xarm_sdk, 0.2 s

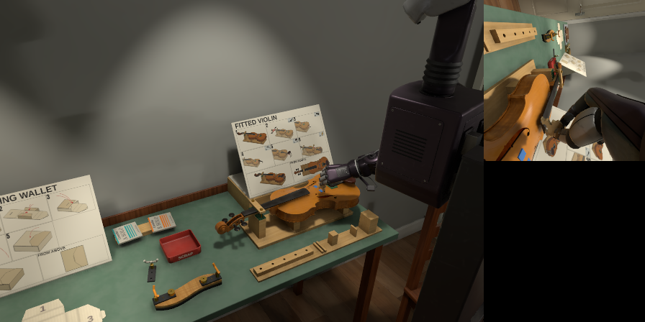R 432 -181 165, 71 -6 -70, 26 95 18, 0, tips 13 32 104, 14 43 105, 5 37 56, -8 35 50, -18 34 45. Base. Camera -255 787 903, 66 -57 -49, -65 -76 -1
arm.set_servo_cartesian([431.8, -181.5, 165.2, 165.4, 43.8, 154.6])
arm.set_gripper_position(0)
arm.move_thumb(12.8, 31.9, 104.4)
arm.move_index(14.0, 42.7, 105.1)
arm.move_middle(5.1, 36.5, 55.6)
arm.move_ring(-8.1, 34.7, 49.6)
arm.move_little(-18.0, 33.9, 44.9)
base.move(0.0, 0.0, 0.0)

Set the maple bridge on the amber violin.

arm.set_servo_cartesian([458.7, -206.6, 159.7, 165.5, 43.8, 154.6])
arm.move_thumb(12.8, 38.2, 101.9)
arm.move_index(14.9, 35.7, 102.4)
arm.move_middle(5.1, 36.5, 55.5)
arm.move_ring(-8.1, 34.8, 49.4)
arm.move_little(-17.8, 33.9, 44.8)
base.move(0.0, 0.1, 0.0)
